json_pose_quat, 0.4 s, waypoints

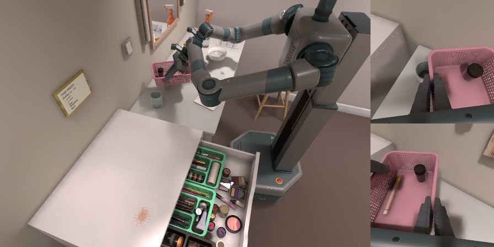R 716 -164 188, 64 33 -69, 33 -93 -13, 9. L 754 18 186, 61 11 -78, 33 -94 13, 9. Camera 493 1017 949, 9 -66 -75, -99 -14 0
{"right": {"position": [0.716, -0.164, 0.188], "rotation": [0.126, -0.911, -0.130, -0.372], "gripper": 0.009}, "left": {"position": [0.754, 0.018, 0.186], "rotation": [0.005, 0.927, 0.180, 0.329], "gripper": 0.009}}

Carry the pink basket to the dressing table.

{"right": {"position": [0.714, -0.230, 0.156], "rotation": [0.112, -0.915, -0.096, -0.376], "gripper": 0.008}, "left": {"position": [0.765, -0.053, 0.155], "rotation": [0.021, 0.933, 0.147, 0.329], "gripper": 0.008}}
